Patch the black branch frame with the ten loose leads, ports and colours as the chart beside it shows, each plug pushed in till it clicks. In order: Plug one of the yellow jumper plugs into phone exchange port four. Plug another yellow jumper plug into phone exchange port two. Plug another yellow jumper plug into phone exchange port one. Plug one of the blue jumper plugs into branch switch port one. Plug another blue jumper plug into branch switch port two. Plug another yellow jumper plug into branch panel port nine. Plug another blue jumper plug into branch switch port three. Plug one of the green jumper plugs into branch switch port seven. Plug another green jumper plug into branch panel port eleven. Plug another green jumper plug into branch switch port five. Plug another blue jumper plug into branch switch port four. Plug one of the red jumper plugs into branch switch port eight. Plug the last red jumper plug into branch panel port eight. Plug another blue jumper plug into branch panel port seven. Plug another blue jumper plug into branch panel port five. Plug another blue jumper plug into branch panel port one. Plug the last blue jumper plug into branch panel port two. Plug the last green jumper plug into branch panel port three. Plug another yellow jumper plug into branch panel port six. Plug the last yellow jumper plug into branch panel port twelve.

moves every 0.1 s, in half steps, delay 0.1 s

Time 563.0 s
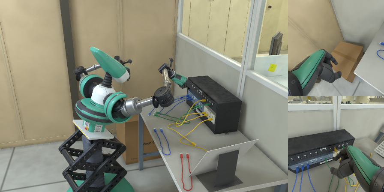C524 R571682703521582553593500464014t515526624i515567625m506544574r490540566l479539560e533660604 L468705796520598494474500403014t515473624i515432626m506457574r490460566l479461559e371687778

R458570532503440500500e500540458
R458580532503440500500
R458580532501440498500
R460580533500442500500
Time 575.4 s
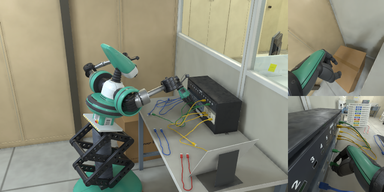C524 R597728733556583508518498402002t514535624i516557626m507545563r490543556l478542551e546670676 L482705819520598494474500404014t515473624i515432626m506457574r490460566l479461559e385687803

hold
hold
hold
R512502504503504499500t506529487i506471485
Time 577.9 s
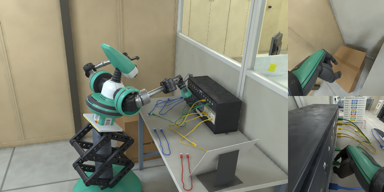C524 R601729736556582508506505400010t509532623i515568626m507545566r490542557l478541553e545674680 L482705819520598494474500404014t515473624i515432626m506457574r490460566l479461559e385687803

R496492499i500498500m500498505r500499507l501499504
R491486499t504498501m500499504l501499504
R482474497r500499504l500500502
R473462496m499500502l500500501
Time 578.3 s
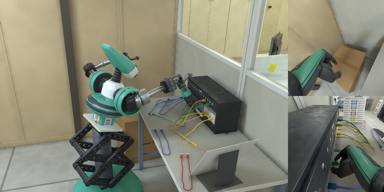C524 R600727735556582508506505400011t515529624i515566626m507543572r490541565l479539559e545673680 L482705819520598494474500404014t515473624i515432626m506457574r490460566l479461559e385687803

R462444495i500499500m499501502
R453430494t500498500i500502500e490448483
R445416491e478430482
R441410491e467420484
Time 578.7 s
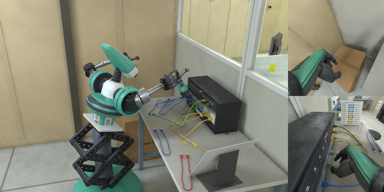C524 R592715734557582508507506400013t515527625i515567626m506544574r490540566l478539559e544665676 L482705819520598494473500404014t515473624i515432626m506457574r490460566l479461559e385687803

R441420491499502502500e465430488
R451424493e469444488
R463444494
R476466496
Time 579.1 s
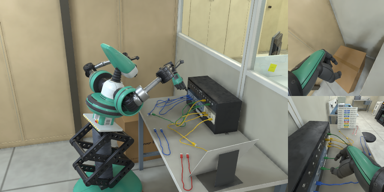C524 R581698733557582508506505400015t515526625i515568626m506544574r490540566l478539559e537651673 L482705819520598494474500404014t515473624i515432626m506457574r490460566l479461559e385687803

R488484499
R497494501
hold
hold
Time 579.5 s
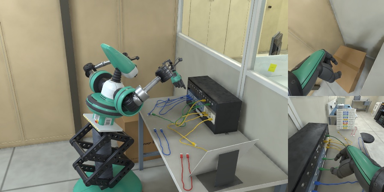C524 R579695732556582508506505400015t515526625i515568626m506544574r490540566l478539559e536649673 L482705819520598494474500404014t515473624i515432626m506457574r490460566l479461559e385687803

B500500499
B497500492
B491499480
B484498465
B478498451
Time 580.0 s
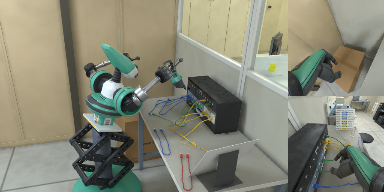C524 R579696728556582506503505400015t515526625i515568626m506544574r490540566l478539559e535649669 L485705817520598493471499404014t515473624i515432626m506457574r490460566l479461559e387687803

B473498439
B469498431
B467498426
B466498424
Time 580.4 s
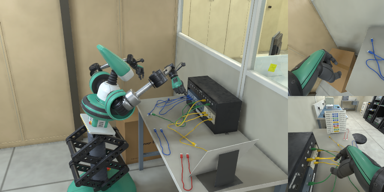C524 R577696696557582497487505401015t515526625i515568626m506544574r490540566l478539559e523649646 L498705800519598490456500410014t515473624i515432626m506457574r490460566l479461559e400687802

B466498425
B468498429
B472498437
B477498448
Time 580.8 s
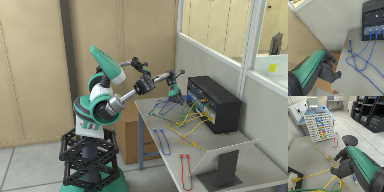C524 R565695656555582485466505406015t515526625i515568626m506544574r490540566l478539559e503649619 L511705774516598487438500422014t515473624i515432626m506457574r490460566l479461559e415687798

B483498461
B490499476
hold
hold
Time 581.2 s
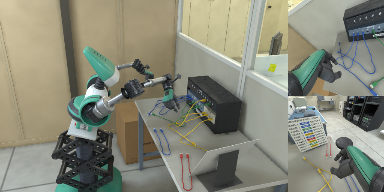C524 R556695636553582479456506411015t515526625i515568626m506544574r490540566l478539559e490649606 L516705759515598485429500430014t515473624i515432626m506457574r490460566l479461559e424687794

hold
hold
hold
R496504500500494500500
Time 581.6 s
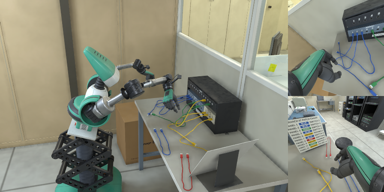C524 R556696636553582478455505411015t515526625i515568626m506544574r490540566l478539559e489649606 L516705759514598485429500430014t515473624i515432626m506457574r490460566l479461559e424687794

R494510504500484500500
R490516503498472500500
R486524505498460500500
R482530505498448498500
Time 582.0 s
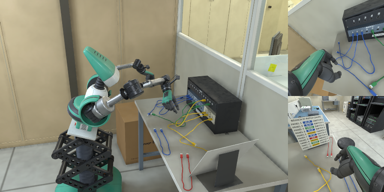C524 R555697636555582484465505406015t515526625i515568626m506544574r490540566l478539559e488648602 L516705759515598485429500430014t515473624i515432626m506457574r490460566l479461559e424687794

R479534506498440498500
R479538506498438498500
R479538508498438500500
R479538508498438500500e484528422
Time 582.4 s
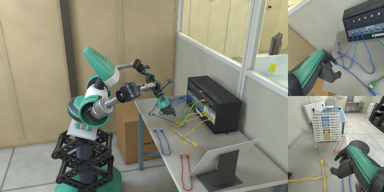C524 R552704639559581505505503400015t515526625i515568626m506544574r490540566l478539559e484647589 L516705759515598485429500430014t515473624i515432626m506457574r490460566l479461559e424687794

R481538508500438498500e483538418
R481538508500438498500e481550414
R481536508500436498500e475558414
R483536507500436496500
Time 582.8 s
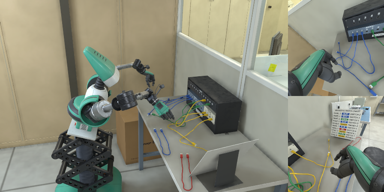C524 R548712641552580529548501412015t515526625i515568626m506544574r490540566l478539559e481654573 L516705759515598485429500430014t515473624i515432626m506457574r490460566l479461559e424687794

R483538507502438496500
R483538509502438496500
R485538511502438496500e459562438
R485538509502438496500e458560446
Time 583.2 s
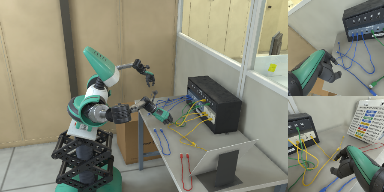C524 R544720644536579550581500442015t515526625i515568626m506544574r490540566l479539559e473665558 L516705759515598485429500430014t515473624i515432626m506457574r490460566l479461559e424687794

R487538509502438498500e462562453
R487536509502436498500
R487540509502438498500
R489538513504444498500e493522491
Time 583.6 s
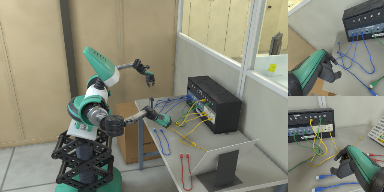C524 R539728647512578561599498483015t515526625i515568626m506544574r490540566l479539559e466677549 L516705759515598485429500430014t515473624i515432626m506457574r490460566l479461559e424687794

R491540517504452498500e508524501
R494540520502466498500e517522507
R496534522502478498500
R494526520502490500500
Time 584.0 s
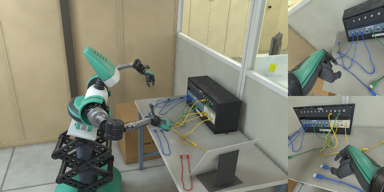C524 R536736650492578563598496518015t515526625i515568626m506544574r490540566l479539559e467682548 L516705759515598485429500430014t515473624i515432626m506457574r490460566l479461559e424687794

R495520514
R500510506
hold
R500498500
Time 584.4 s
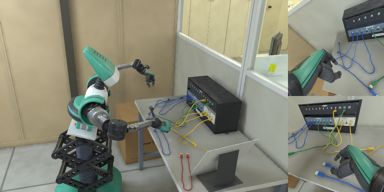C524 R536740653489577563597496522015t515526625i515568626m506544574r490540566l479539559e470683550 L516705759515598485429500430014t515473624i515432626m506457574r490460566l479461559e424687794

hold
R500500502
R501506508
R501512516502498500500
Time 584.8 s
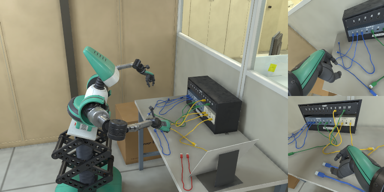C524 R536740653489577563598496522015t515526625i515568626m506544574r490540566l479539559e470683550 L516705759515598485429500430014t515473624i515432626m506457574r490460566l479461559e424687794

R500522528504496500500
R499530534504496502500t500504500i500496500
R499534532504498502500t500506500i500493500
R500530522
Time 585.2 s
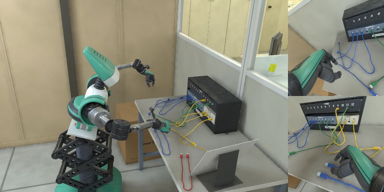C524 R536745659487576564597497524014t515527625i515567626m506544574r490540566l479539559e474684553 L516705759515598485429500430014t515473624i515432626m506457574r490460566l479461559e424687794

R497524512t500505500i501493500
R498516506t500505500i501493500
R498510502i501493500
R500506500t500504499i501493498
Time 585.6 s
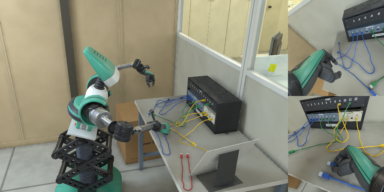C524 R535750662486575565597497524004t516533625i516559626m506544574r490540566l479539559e477688555 L516705759515598485429500430014t515473624i515432626m506457574r490460566l479461559e424687794

R500506500t500513495i502485493m500500497r500501498l500500499
Rt502522491i504477489r500500497l501500497
R498504500t502524490i505476489m500500497
Rm500500497r500500497
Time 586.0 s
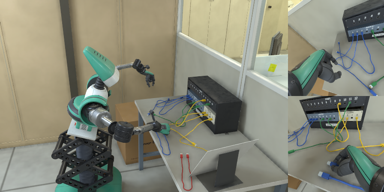C524 R536750662486575565597497524002t516534624i516557625m506544572r490540564l479539558e477689555 L516705759515598485429500430014t515473624i515432626m506457574r490460566l479461559e424687794

Ri505476489m500500497r500500497l501500498
Rm500500497l500500498
Rm500500497r500500497l500500498
R498498498m500500497l500500498
R498492498
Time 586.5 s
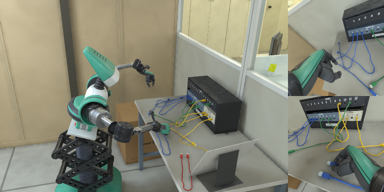C524 R535751662487575565597497524001t516535624i516557626m506545568r490540560l479539554e477689555 L516705759515598485429500430014t515473624i515432626m506457574r490460566l479461559e424687794

R500480498500502500500t501519493i504479491m500500497r500501498l500501498
R500466498t500512496i502486495
R500450498504504500500t500510497i502488496m500500497
R500436496508506501500r499501499l500501499e485474491
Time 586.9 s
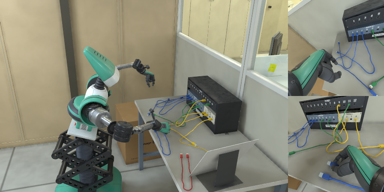C524 R535747662487575565597497523002t515534624i516557626m506545565r491541557l479540552e476688554 L516705759515598485429500430014t515473624i515432626m506457574r490460566l479461559e424687794

R500420494512508503500i502488496
R500408494514508503500r499501499l500501499
R502394494518510501500
R504384494522510502500
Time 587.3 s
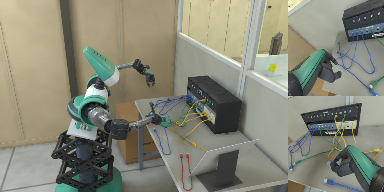C524 R536731661490569571598497517003t515533624i516557626m506545563r490542556l478541551e472683551 L516705759515598485429500430014t515473624i515432626m506457574r490460566l479461559e424687794

R504376496526512502500i502489496r500501499
R504372498528516502500e477480486
R504370500528518500500e481478492
R504368502528518500500e486478497
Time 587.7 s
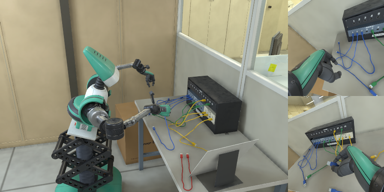C524 R537706660496556583600496507003t515533624i516557626m506545563r490542556l478542551e466679548 L516705759515598485429500430014t515473624i515432626m506457574r490460566l479461559e424687794

R503368506528520498500
R503370506528520498500
R503372510528522498500
R503374510526522496500e511470515
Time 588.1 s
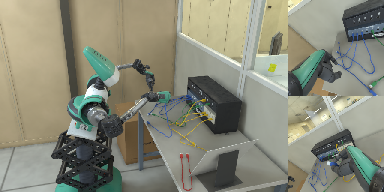C524 R538678662509538592600495493003t515534624i516557626m506545563r490543556l478542551e464675548 L516705759515598485429500430014t515473624i515432626m506457574r490460566l479461559e424687794

R501378514524522496500t502513496i502488496r500501500e513464517
R501382514522522496500t502511496i501489496e516460523
R503388514520520496500e518456530
R503392516518518495500t502511497i502489496
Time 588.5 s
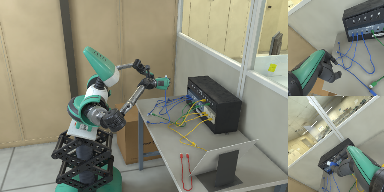C524 R539652664524522595597496476002t515534624i516557626m506545563r490543556l478542551e467668552 L516705759515598485429500430014t515473624i515432626m506457574r490460566l479461559e424687794

R503398516514518497500
R503402516510518497500
R503406518508518497500
R503410518508516497500e510450545
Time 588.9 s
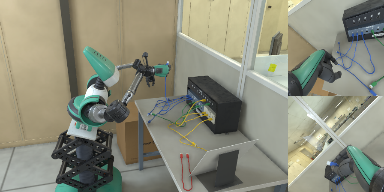C524 R540630667536511593593497464003t515533624i516557626m506545563r490543556l478542551e471659559 L516705759515598485429500430014t515473624i515432626m506457574r490460566l479461559e424687794

R500412520506516497500e510452547
R501412518506516497500e518462552
R501418518506514497500t502513496i501488496
R505426516506512497500t502512496i501489496
